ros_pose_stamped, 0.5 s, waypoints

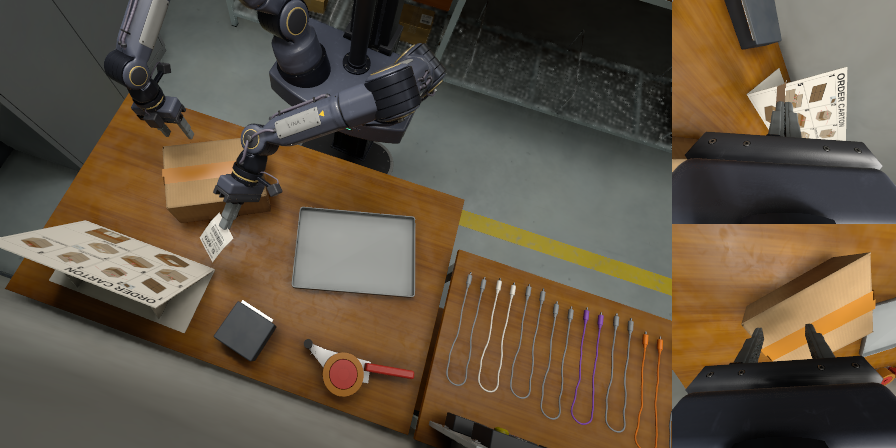R 465 -318 1008, -1 20 -98, -24 95 19, 60. L 638 -63 1035, 80 -7 -59, 54 -35 77, 0. Base. Camera 826 261 1937, -32 -9 -94, -42 90 6
right_pose: {position: {x: 0.4648, y: -0.3178, z: 1.0085}, orientation: {x: -0.119, y: 0.988, z: 0.098, w: 0.007}}
right_gripper: {position: 0.0598}
left_pose: {position: {x: 0.6384, y: -0.0626, z: 1.0355}, orientation: {x: 0.743, y: 0.495, z: 0.351, w: 0.282}}
left_gripper: {position: 0.0002}
base: {forward: 0.0000, left: 0.0000, turn_left: 0.000}

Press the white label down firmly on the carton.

right_pose: {position: {x: 0.5504, y: -0.2838, z: 0.9959}, orientation: {x: -0.251, y: 0.945, z: 0.199, w: 0.060}}
right_gripper: {position: 0.0003}
left_pose: {position: {x: 0.5396, y: -0.1591, z: 1.0585}, orientation: {x: 0.809, y: 0.379, z: 0.304, w: 0.331}}
left_gripper: {position: 0.0004}
